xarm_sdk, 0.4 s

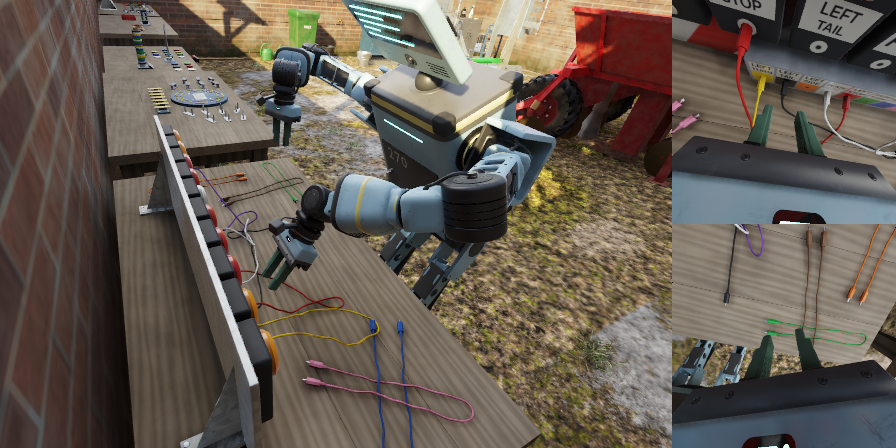R 380 -324 226, 8 2 -100, 42 -91 2, 32. L 593 162 115, 56 -1 -83, -1 -100 1, 32. Base. Camera 791 727 686, -44 -70 -57, -88 47 9
right.set_servo_cartesian([379.8, -323.5, 226.3, 179.0, -4.4, 24.6])
right.set_gripper_position(246)
left.set_servo_cartesian([592.6, 162.1, 114.9, 179.5, -33.9, -0.3])
left.set_gripper_position(246)
base.move(0.0, 0.0, 0.0)

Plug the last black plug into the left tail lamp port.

right.set_servo_cartesian([379.9, -323.6, 226.1, 179.0, -4.4, 24.6])
left.set_servo_cartesian([549.2, 162.8, 170.4, 179.7, -33.7, -0.3])
base.move(-0.1, 0.0, 0.0)
